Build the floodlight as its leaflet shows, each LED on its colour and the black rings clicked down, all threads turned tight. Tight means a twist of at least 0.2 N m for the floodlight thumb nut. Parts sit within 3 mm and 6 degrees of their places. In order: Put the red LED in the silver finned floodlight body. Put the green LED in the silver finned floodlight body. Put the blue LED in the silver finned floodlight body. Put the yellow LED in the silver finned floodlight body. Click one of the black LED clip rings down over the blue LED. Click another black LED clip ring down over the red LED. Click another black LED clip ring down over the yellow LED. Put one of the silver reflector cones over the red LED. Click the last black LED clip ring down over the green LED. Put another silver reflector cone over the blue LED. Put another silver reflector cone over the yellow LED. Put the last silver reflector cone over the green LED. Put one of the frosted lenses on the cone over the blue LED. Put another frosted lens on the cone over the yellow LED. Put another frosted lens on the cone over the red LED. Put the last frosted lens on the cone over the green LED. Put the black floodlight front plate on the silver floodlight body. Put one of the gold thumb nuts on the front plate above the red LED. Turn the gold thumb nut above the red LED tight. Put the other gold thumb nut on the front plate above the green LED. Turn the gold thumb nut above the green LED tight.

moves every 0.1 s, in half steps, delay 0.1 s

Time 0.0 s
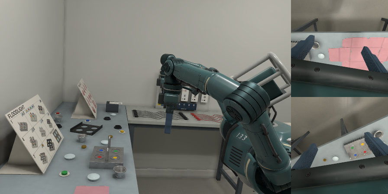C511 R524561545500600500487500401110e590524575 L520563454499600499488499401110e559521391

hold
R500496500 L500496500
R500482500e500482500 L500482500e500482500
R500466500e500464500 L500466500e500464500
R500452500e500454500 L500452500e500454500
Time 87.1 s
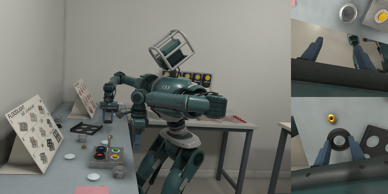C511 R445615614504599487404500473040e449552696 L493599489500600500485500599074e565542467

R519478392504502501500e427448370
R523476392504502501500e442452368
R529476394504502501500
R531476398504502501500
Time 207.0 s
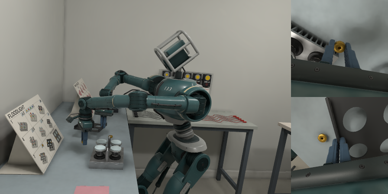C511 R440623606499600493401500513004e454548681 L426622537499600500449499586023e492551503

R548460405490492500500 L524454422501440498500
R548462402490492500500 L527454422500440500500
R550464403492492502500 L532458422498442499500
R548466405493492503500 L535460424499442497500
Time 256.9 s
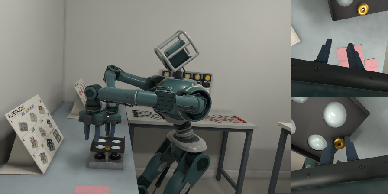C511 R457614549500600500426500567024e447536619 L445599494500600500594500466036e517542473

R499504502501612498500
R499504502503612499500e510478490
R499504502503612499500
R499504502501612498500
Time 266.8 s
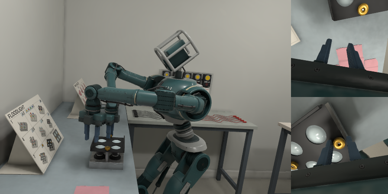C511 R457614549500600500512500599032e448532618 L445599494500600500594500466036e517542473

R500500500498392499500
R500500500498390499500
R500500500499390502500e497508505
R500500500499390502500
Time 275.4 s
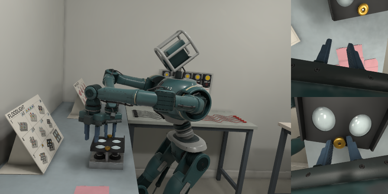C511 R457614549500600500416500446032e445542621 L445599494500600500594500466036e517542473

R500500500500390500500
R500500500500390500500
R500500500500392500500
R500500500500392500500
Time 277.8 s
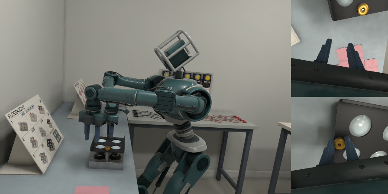C511 R457614549500600500534500406024e444545621 L445599494500600500594500466036e517542473

R499500502502610501500
R499500502502608501500
R499500502500608500500
R499500502501610498500e503486499
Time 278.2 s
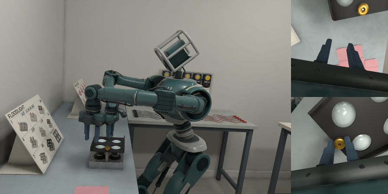C511 R457614549500600500458500409024e444544621 L445599494500600500594500466036e517542473

R499500502501610498500
R499500502503610499500
R499500502502610501500
R499500502502610501500
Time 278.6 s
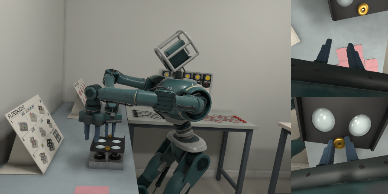C511 R457614549500600500406500466024e445542620 L445599494500600500594500466036e517542473

R499500502500610500500
R499500502501610498500e505482496
R499500502501610498500
R499500502503610499500
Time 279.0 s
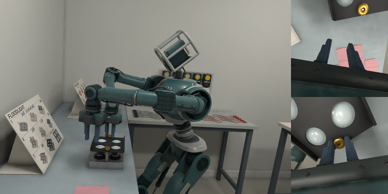C511 R457614549500600500409500542024e446539620 L445599494500600500594500466036e517542473

R499500502502610501500
R499502502502608501500
R499502502503608499500
R499502502501610498500
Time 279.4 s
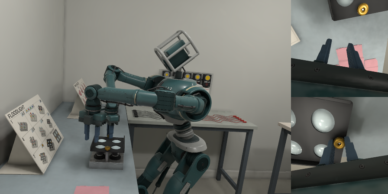C511 R457614549500600500466500594023e447536619 L445599494500600500594500466036e517542473

R499502502501610498500
R499502502503610499500
R499502502503610499500e512472489
R499502502503610499500
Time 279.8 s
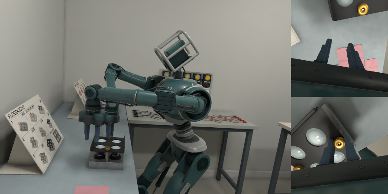C511 R457614549500600500542500591023e448533618 L445599494500600500594500466036e517542473

R499502502503606499500
R499502502502574501500
R499502502500534500500
hold
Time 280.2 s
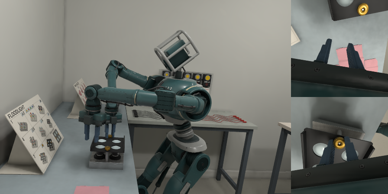C511 R457614549500600500587500549023e450528616 L445599494500600500594500466036e517542473

hold
R499502502502498501510
R499502502502498501508
hold
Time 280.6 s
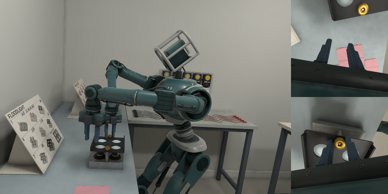C511 R457615549500600500588500548031e450528616 L445599494500600500594500466036e517542473

hold
R501500498498496499500
R501500498498464499500
R502500501500424500500
R499500502500398500500
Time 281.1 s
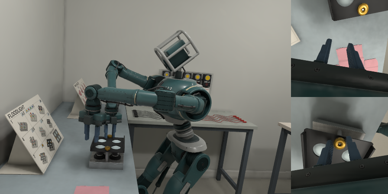C511 R457615549500600500583500556031e450528616 L445599494500600500594500466036e517542473

R500500500500392500500
R500500500499390502500
R500500500499390502500
R500498500500390500500
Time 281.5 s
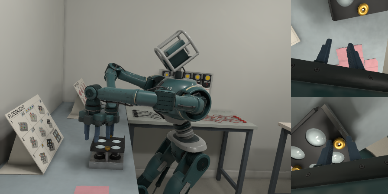C511 R457615549500600500522500598031e448533618 L445599494500600500594500466036e517542473

R500500500500392500500
R500500500500392500500
R500500500497390501500e497508505
R500500500497390501500
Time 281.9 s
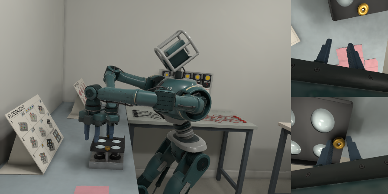C511 R457615549500600500447500585031e446537619 L445599494500600500594500466036e517542473

R500500500500392500500
R500500500500392500500
R500500500499390502500
R500500500499390502500
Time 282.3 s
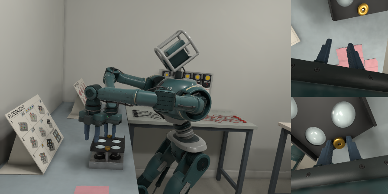C511 R457615549500600500402500522031e446540620 L445599494500600500594500466036e517542473

R500500500500392500500
R500500500500392500500e498508503
R500500500498390499500
R500500500498390499500
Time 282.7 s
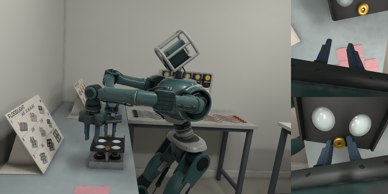C511 R457615549500600500415500447031e445542620 L445599494500600500594500466036e517542473

R500500500499392502500
R500500500499392502500
R500500500500390500500e499504502
R500502500500390500500
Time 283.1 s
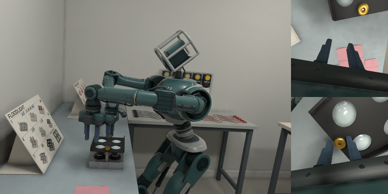C511 R457614549500600500478500402031e444545621 L445599494500600500594500466036e517542473

R500500500499390502500
R500500500499392502500
R500498500500392500500
R500500500500390500500
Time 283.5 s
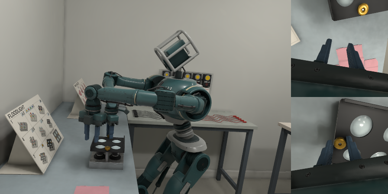C511 R457615549500600500553500415031e444546621 L445599494500600500594500466036e517542473

R500502500500394500500e500502500
R500500500500426500500
R500498500500468500500
R500500500
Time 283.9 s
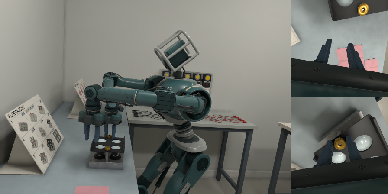C511 R457615549500600500595500469031e444547621 L445599494500600500594500466036e517542473

R500502500500500500483
hold
hold
hold
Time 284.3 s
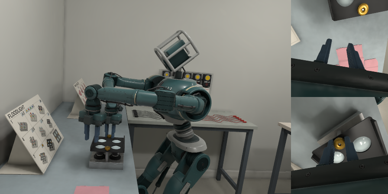C511 R457615549500600500596500472023e444547621 L445599494500600500594500466036e517542473

R498500499500504500500
R500500500500536500500
R500500500500578500500
R498500499500604500500
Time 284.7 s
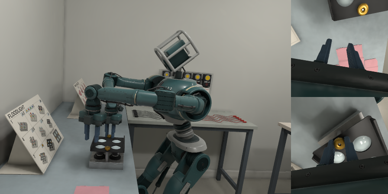C511 R457615549500600500593500463023e444547621 L445599494500600500594500466036e517542473

R497500501500610500500
R497500501501610498500
R497500501501610498500e502488497
R497500501501612498500
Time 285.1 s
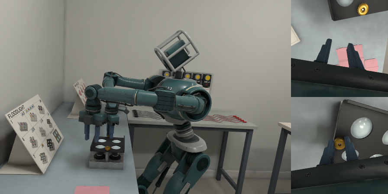C511 R457615549500600500542500409023e444547621 L445599494500600500594500466036e517542473

R497500501502612501500
R499500502503612499500
R499500502503610499500
R498500503503610499500
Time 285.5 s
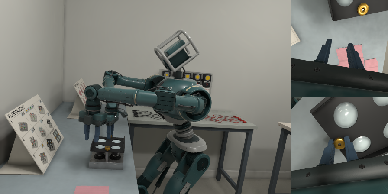C511 R457615548500600499464499407023e444544621 L445599494500600500594500466036e517542473

R498500503503612499500e503484499
R498500503503612499500
R498500503501610498500
R498500503501610498500
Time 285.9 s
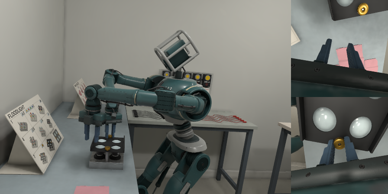C511 R457615548499600499408499460023e445542620 L445599494500600500594500466036e517542473

R501500503502612497500
R501500503502612497500e505482496
R501500503502610497500
R501500503501610498500
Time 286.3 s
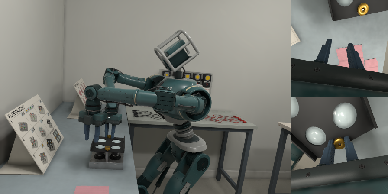C511 R457615548499600499407500537023e446539620 L445599494500600500594500466036e517542473

R501500503501612498500
R501500503502612497500
R501500503502610497500
R501500503501598498500
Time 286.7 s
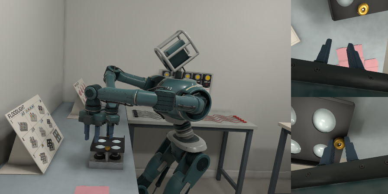C511 R457615548499600499462500592023e447536619 L445599494500600500594500466036e517542473

R502500501501580498500
R502500501501550498500
hold
R502500501500506500500
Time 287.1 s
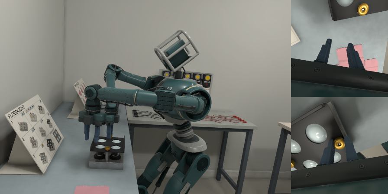C511 R457615549500600499516501599023e447534619 L445599494500600500594500466036e517542473

hold
hold
R500500500500502500513
hold
hold
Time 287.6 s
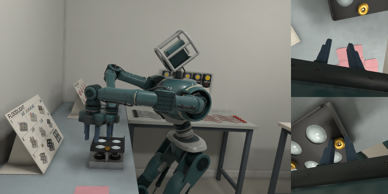C511 R457615549500600500518500598024e447534618 L445599494500600500594500466036e517542473

R500500500
hold
hold
R500488500 L500484500
R501474503500500500534 L500466500
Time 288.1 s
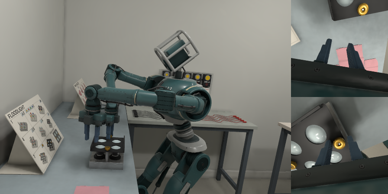C511 R457615549500600500519500598036e447534619 L445599494500600500594500466036e517542473

R506454512502502501500 L502438501
R516440523e511454522 L502424501
R526428537501502503500e514446536 L500430500
R535424548501502503500 L500452500
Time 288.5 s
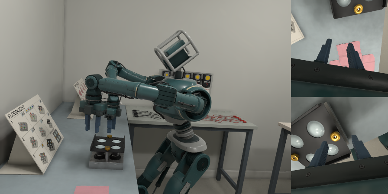C511 R459604552499600500520500598059e449528621 L445586494500600500594500467036e517537474

R541428557501504503500 L500478500
R543434561
R541440560501500498500 L500500500
R536448554502496497500
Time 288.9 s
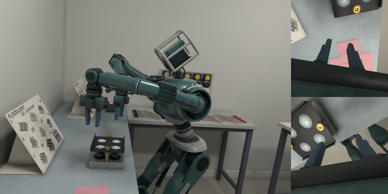C511 R467590564497600500522501598070e452518633 L445582494500600501594500467036e517535475

R524462539501496496500
R515476525501496496500
R506490512
hold
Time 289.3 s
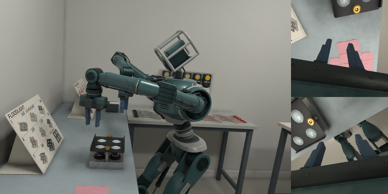C511 R472582571500600500520500598070e453515642 L445582494500600500594500467036e517535475

hold
hold
hold
hold
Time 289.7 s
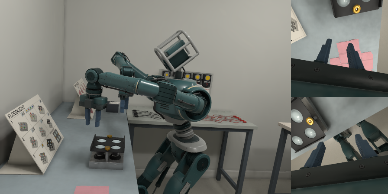C511 R472582571500600500519500598070e453515642 L445582494500600500594500467036e517535475

hold
hold
hold
hold
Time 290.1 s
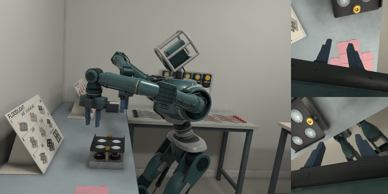C511 R472582571500600500519500598070e453515642 L445582494500600500594500467036e517535475

done
